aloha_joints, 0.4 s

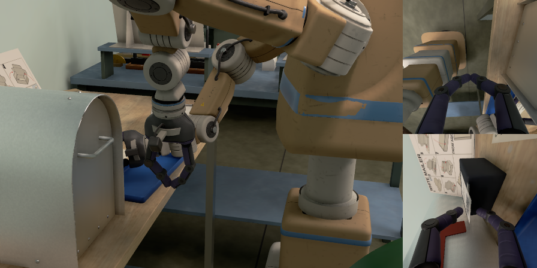R joints 60 2 -128 60 39 -54 -83, 581 -33 75, 95 20 -22, -23 6 -97, 25, tips 0 -21 146, 0 20 147. L joints 116 34 -125 131 -51 1 3, 298 196 145, 2 -17 -98, 100 1 2, 0, tips 0 8 145, 0 -5 146. Torso joints 535. Base. Camera 22 1120 580, 22 -92 -33, -97 -24 2
[2.023, 0.586, -2.186, 2.295, -0.896, 0.019, 0.049, 0.00, 0.000, 0.008, 0.145, 0.000, -0.005, 0.146, 1.055, 0.027, -2.242, 1.050, 0.688, -0.939, -1.451, 0.20, 0.000, -0.021, 0.146, 0.000, 0.020, 0.147, 0.535, 0.000, 0.000, 0.000]

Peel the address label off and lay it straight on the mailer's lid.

[2.023, 0.586, -2.186, 2.295, -0.896, 0.019, 0.049, 0.00, 0.000, 0.006, 0.144, 0.000, -0.002, 0.145, 1.055, 0.027, -2.242, 1.050, 0.688, -0.939, -1.451, 0.08, 0.000, -0.014, 0.146, 0.000, 0.012, 0.147, 0.535, 0.000, 0.000, 0.000]
